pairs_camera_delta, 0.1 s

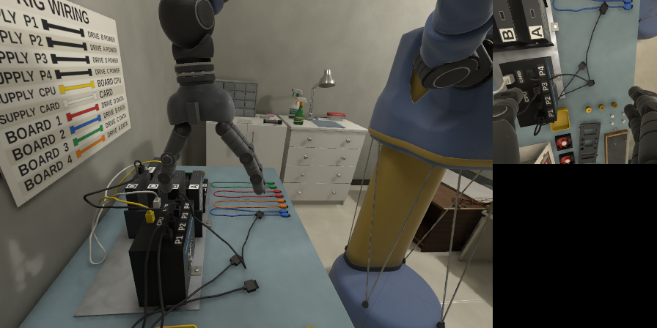R -66 34 418, 7 92 39, 99 -3 -9, 152, tips 0 -91 177, 15 91 178, -15 90 178. Base. Camera 1231, 7 -91 -41

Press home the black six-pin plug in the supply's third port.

position x=+0 y=+1 z=+0 rotation rx=+0.0 ry=+0.0 rz=-0.1 thumb thumb_x=+0 thumb_y=-1 thumb_z=+0 index index_x=+0 index_y=-1 index_z=+0 middle middle_x=+0 middle_y=+0 middle_z=+0 | base forward=+0 left=+0 turn_left=+0.0
